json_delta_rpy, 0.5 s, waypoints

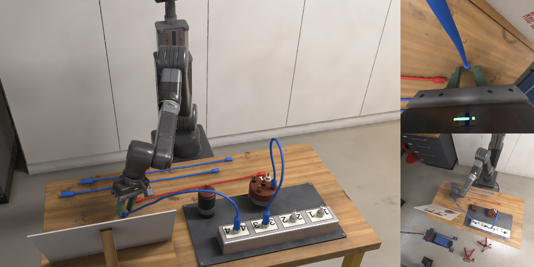R 569 -296 31, 3 -29 -96, 50 -82 27, 31. Base. Camera 1556 -281 1043, -78 19 -59, 23 97 0

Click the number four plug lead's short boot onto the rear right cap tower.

{"arm": {"position": {"x": 5.2, "y": 0.3, "z": -9.1}, "rotation": {"roll": 0.2, "pitch": 0.3, "yaw": 0.1}}, "base": {"forward": 0.0, "left": 0.1, "turn_left": 0.0}}
